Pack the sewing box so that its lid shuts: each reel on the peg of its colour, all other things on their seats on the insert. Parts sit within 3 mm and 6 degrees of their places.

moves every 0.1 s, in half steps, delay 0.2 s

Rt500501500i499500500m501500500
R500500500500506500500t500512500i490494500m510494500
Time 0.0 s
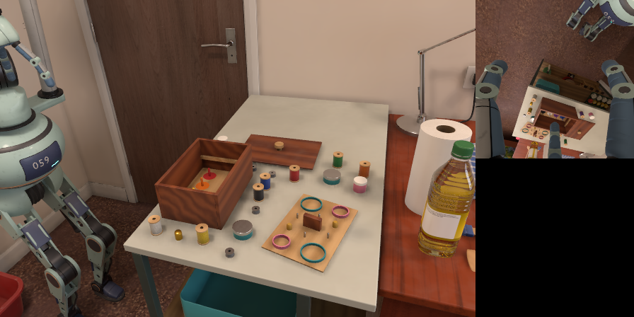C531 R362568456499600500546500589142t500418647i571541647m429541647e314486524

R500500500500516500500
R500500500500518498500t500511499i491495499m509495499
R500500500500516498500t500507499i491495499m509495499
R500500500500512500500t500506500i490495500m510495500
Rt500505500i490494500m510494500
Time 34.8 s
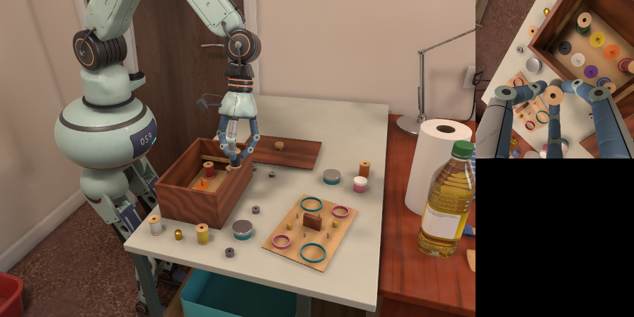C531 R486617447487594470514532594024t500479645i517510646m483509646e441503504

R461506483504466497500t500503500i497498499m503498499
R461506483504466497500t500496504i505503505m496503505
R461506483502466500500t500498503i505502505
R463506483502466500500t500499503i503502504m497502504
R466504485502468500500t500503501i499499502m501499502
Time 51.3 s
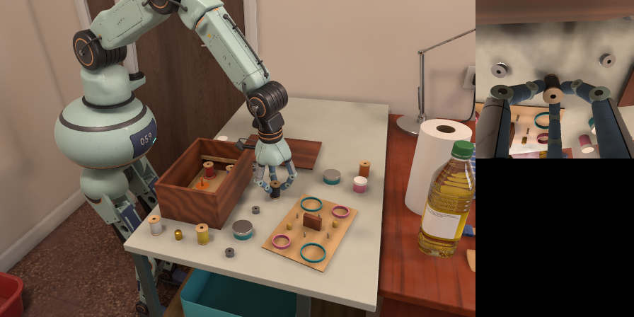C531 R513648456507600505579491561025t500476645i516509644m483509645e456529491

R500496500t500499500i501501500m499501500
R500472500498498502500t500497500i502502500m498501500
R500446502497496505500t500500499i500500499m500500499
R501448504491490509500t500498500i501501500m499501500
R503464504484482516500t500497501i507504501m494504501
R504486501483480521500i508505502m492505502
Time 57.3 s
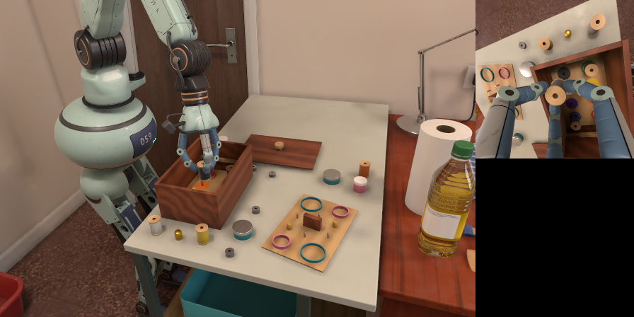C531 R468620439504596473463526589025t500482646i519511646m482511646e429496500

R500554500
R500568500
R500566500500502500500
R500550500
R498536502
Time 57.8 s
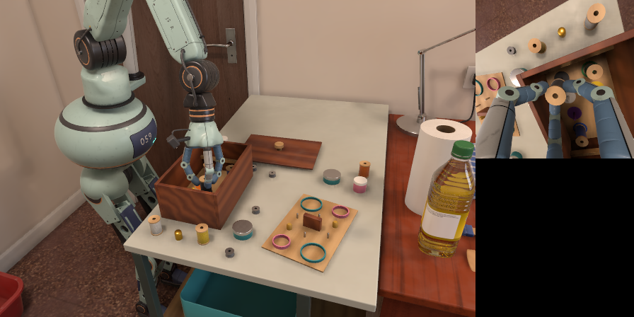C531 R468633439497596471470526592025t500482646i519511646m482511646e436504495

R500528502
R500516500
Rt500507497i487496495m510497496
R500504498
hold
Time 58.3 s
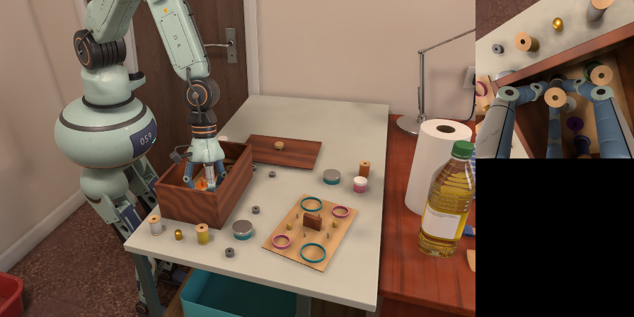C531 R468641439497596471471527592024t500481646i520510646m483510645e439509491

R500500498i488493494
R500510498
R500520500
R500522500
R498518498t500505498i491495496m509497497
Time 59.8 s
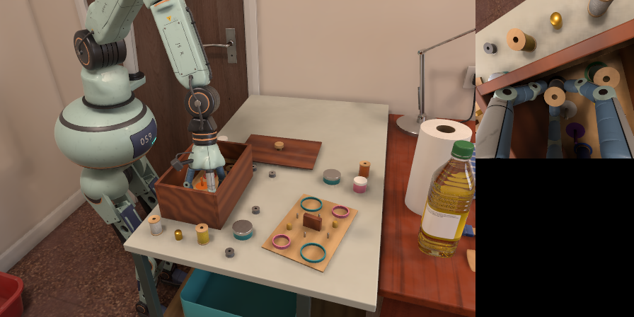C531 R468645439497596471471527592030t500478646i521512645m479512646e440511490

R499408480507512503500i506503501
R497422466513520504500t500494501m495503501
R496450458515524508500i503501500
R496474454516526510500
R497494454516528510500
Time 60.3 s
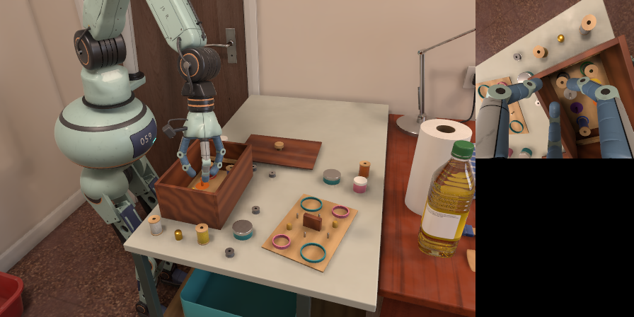C531 R468621435493597476478522595043t500470646i525515647m475514647e432500496

R495504452514530510500
R493514452514528510500
R494520454514528510500
R494540456512526512500
R496558460510524513500
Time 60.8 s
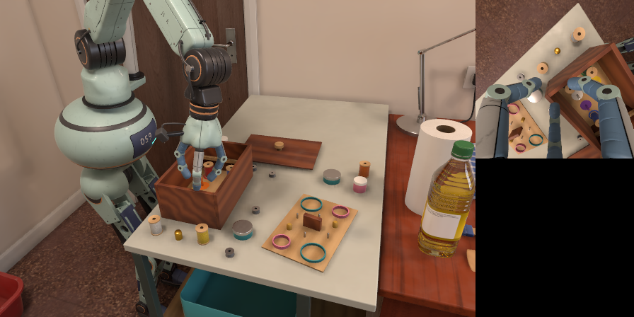C531 R466618425481598492500508600045t500469647i526515646m474515647e435510485

R496572472505516509500
R498576484503508506500
R499566494500504502500
R500548498
R500524500
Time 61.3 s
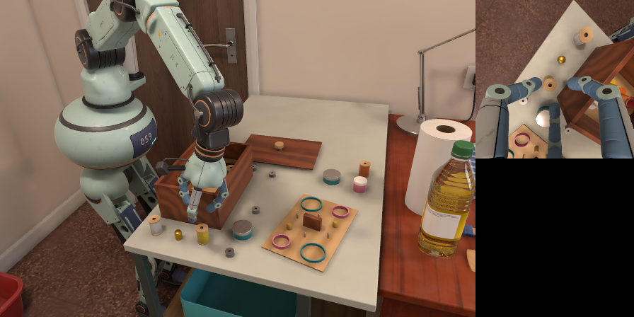C531 R465634415471596506521500598045t500469647i526515646m474515647e440531472

hold
hold
hold
hold
R504514501
R508528501500502500500t500505500i496498500m505497500
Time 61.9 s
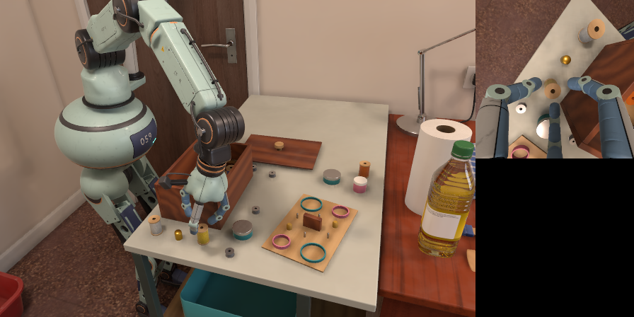C531 R465641415471596506521500598045t500469647i526515646m474515647e441535471

R508532501
R504526501t500505500i496498500
R500516500t500505500i496498500m505497500
Rt500505500i496498500m505497500
Rt500505500i496498500m505497500
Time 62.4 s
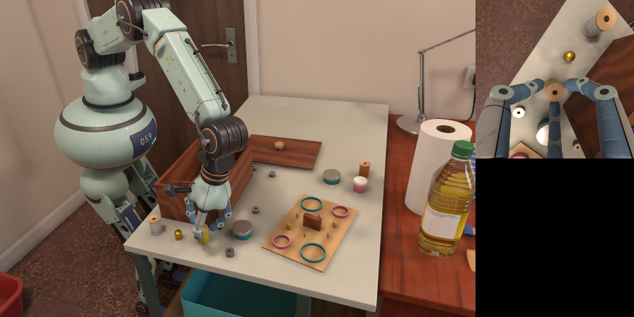C531 R466647415471596506522500598036t500474647i523513646m478513647e442539469

R500500500t500505500i496497500m505497500
Rt500501500i499499500m502499499
Rt500504498i494496497m506496497
R500496500t500508496i489494495m511494494
R500470500t500510495i487493493m513493493
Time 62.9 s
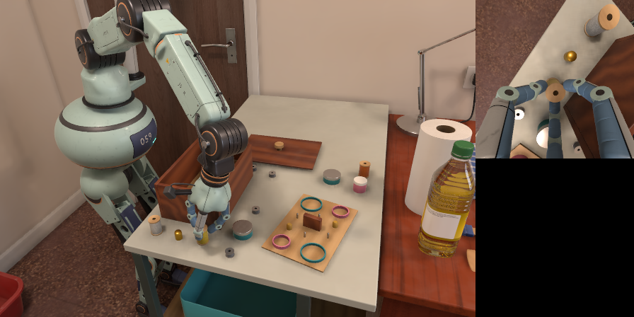C531 R466647415471596506522500598028t500479647i520512647m482510647e442540469

R500440500i489494495
R500416500
R499404504500502500500
R496404517500510500500i490493495
R493412533502518498500
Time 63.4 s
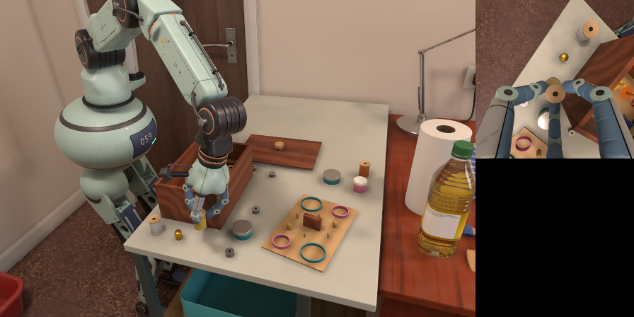C531 R466633415472596506522500598025t500480646i518511646m483510646e441532472

R487436550502526498500
R484464559500532498500
R485486563500536498500
R485498563500534498500
R485504565500536498500
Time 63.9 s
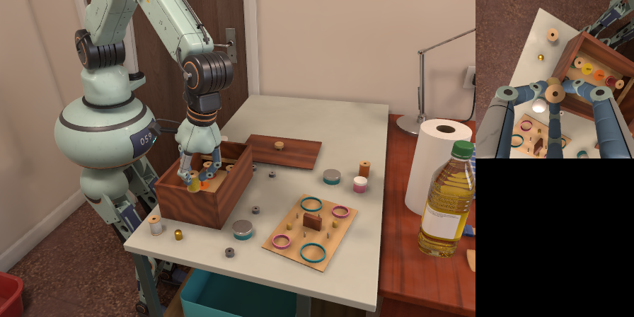C531 R463617425475596510540500592025t500480646i518511646m483510646e435515480

R485506565500536498500
R485508565500534498500
R485508563500534498500
R484506561500534498500
R486506557500532498500
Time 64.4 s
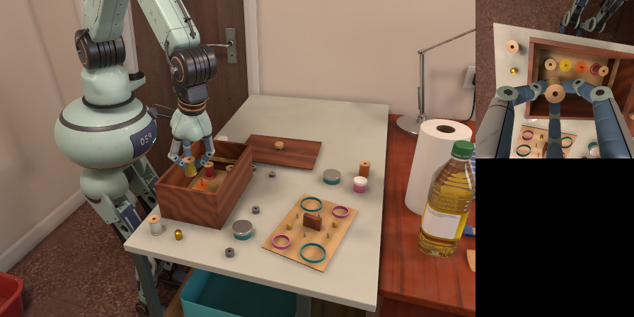C531 R459618445482597517570500572025t500480646i518511646m483510646e431505488

R488504544500524500500
R490504530500516500500
R496502515500508500500
hold
hold
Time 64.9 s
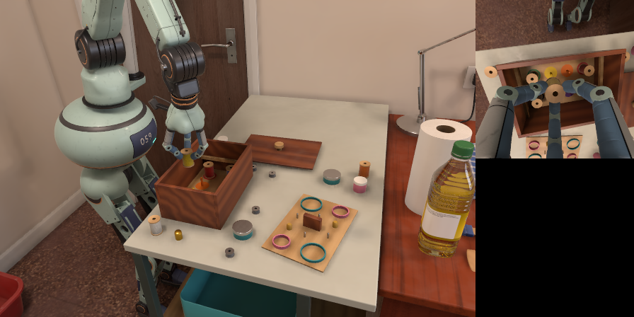C531 R456619456487597519584500555025t500480646i518511646m483510646e427499494

R500500500
R500504500
R500522502
R503542504500500502500
R502562502
R500572500m511492494
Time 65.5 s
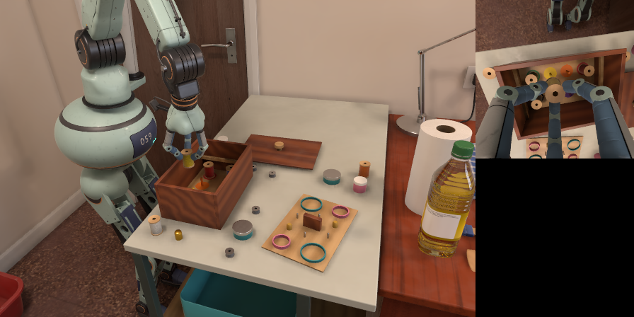C531 R456621457488597519584500554025t500480646i518511646m483510646e428499494

R498564500
R498550500
R500536500
R500528500
R500516500
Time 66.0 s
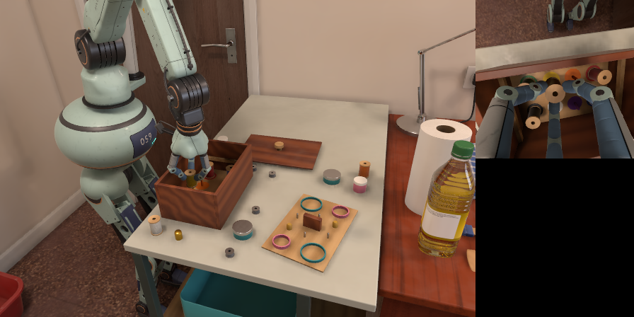C531 R456637457487597520584501554025t500480646i518511646m483509646e434508487

Ri489495495m510495496
hold
Rm508495497
hold
R500502502
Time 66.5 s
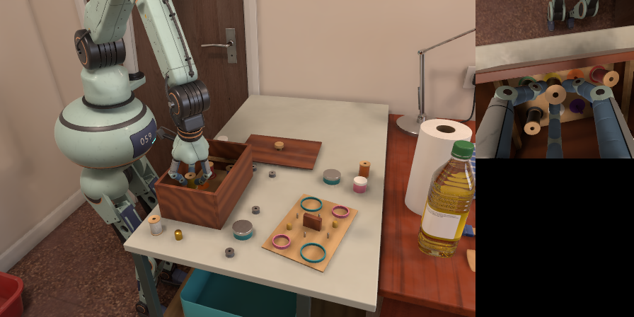C531 R456640457487597519584501554024t500479646i519510646m485509645e435510486

R500498502
R498498502
hold
hold
R500500500
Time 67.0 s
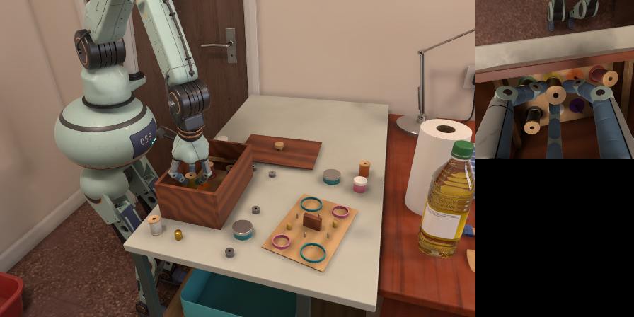C531 R456640457487597519584501554024t500480646i519511646m484509646e435509486

hold
R500496500495500495500
R500496498491500491500
R500508500
R500520500498500498500
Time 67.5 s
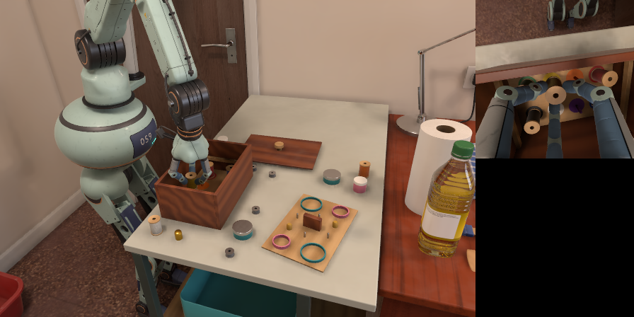C531 R456640457488598518584500554024t500480646i518511646m483509646e434508487

R502518500
hold
Ri490492495m510494495
hold
R498500500
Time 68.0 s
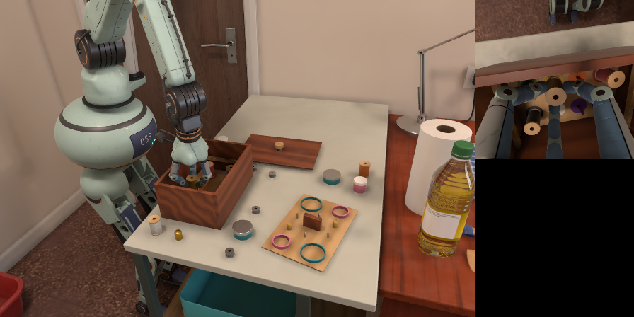C531 R457642457491598515584499554024t500480646i518511645m483509646e435509486

R498510500
R498520500
R500522500
R500518502t500507497i492495496m508496497
R500510502t500502499i497498499m503499499
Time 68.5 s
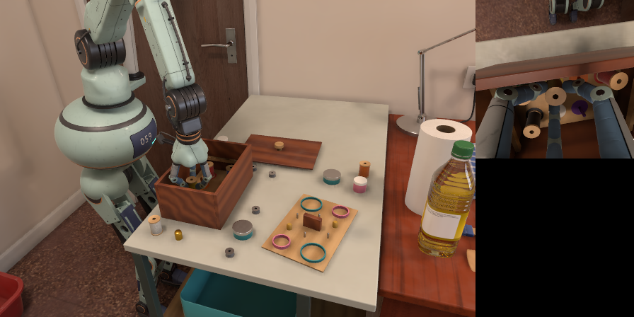C531 R456644457491598515584499554024t500480646i518511646m483509645e435510486

Rt500499500i501501500m499500500
Rt500498500i502501500m499501500
R498496500t500499500i501500500
R500472500t500498500i501501500m498501500
R500442498t500495500i505503500m494504500
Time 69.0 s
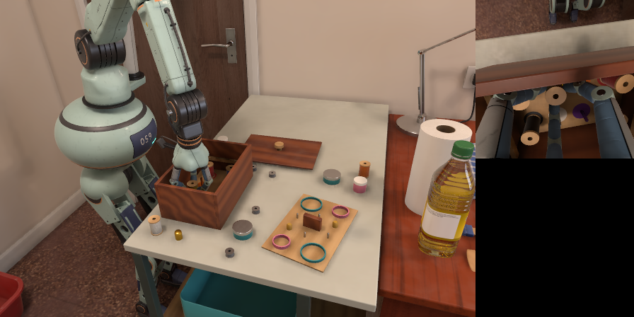C531 R456647457491598515584499554028t500478646i520512646m482510646e436512485

R495418495500500498500t500493500i506504500m492505500
R490410487499500496500t500494500i505503500
R477418469499498494500t500496501m496503501
R464432448499498490500
R452456430498496486500
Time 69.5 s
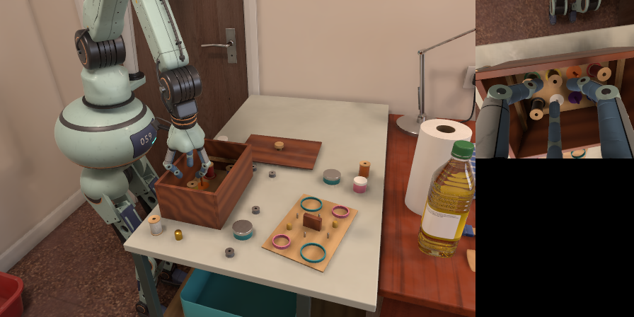C531 R456633456492599515584499554040t500472646i525514646m476513646e429502491

R444476421496496484500
R440500420496496484500i501500501
R443516423496494484500
R450536432496496486500
R462552447497498490500
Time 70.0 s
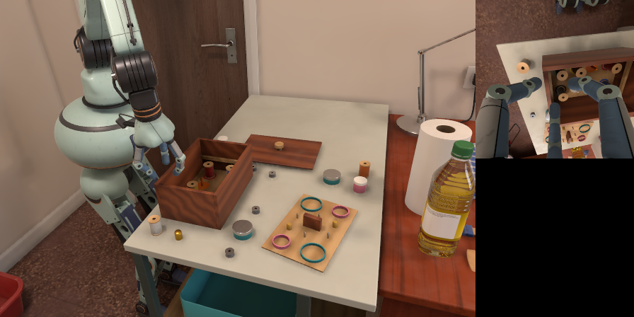C531 R443621438505599512581489557045t500469647i526515646m473516647e417498487

R475568465497498494500
R485572482497498496500
R493562491
R498544498
R500524502
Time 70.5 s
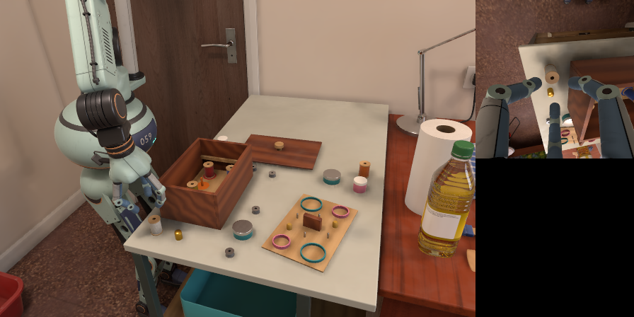C531 R434635425514598511578483560046t500469647i527515647m473516647e413508474

hold
hold
hold
hold
R506512501
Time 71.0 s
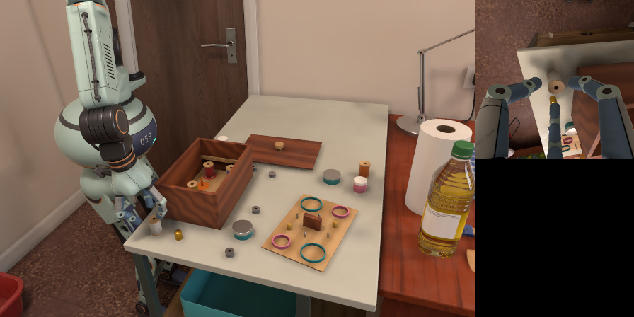C531 R434641425514599510578483560046t500469647i527515647m473516647e414512471

R513524504t500506500i495497500m505497500
R510528503502500500500
R504522501t500506500i495497500m505497500
R500514502t500506500i495497500m505497500
R500506502t500506500i495497500m505497500
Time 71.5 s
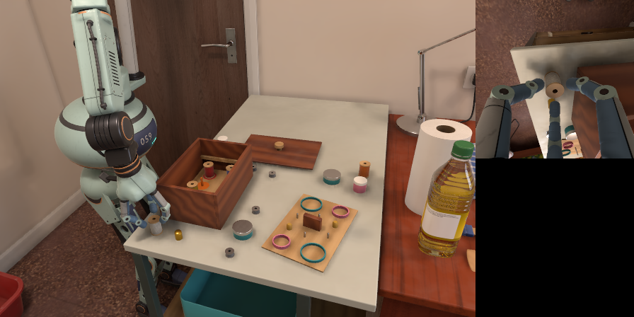C531 R435645425514598511578483560039t500474647i524514647m476514647e415515469

Rt500506500i495497500m505497500
Rt500506500i494497500m505497500
Rt500503498i496498498m504498498
Rt500506496i491495495m508495495
R500496500t500509495i487492493m513492493
